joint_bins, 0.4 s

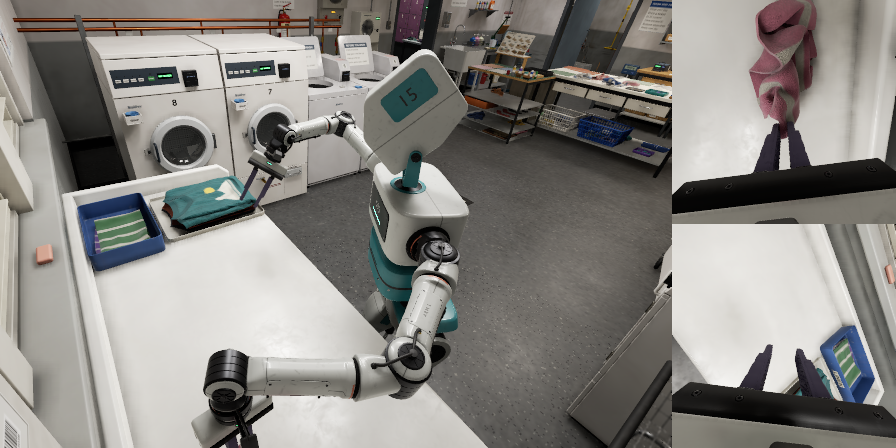R joints 124 62 -111 108 -81 60 -38, 546 -238 1075, 49 29 -82, 87 -18 46, 42. L joints 86 62 -74 62 -98 100 123, 511 528 961, 0 1 -100, 83 55 1, 13. Torso joints 351. Base. Camera 409 855 1731, -13 -81 -57, -99 12 6

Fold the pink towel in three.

126 147 134 125 152 134 107 93 144 133 133 149 133 152 87 15 128 128 128 128
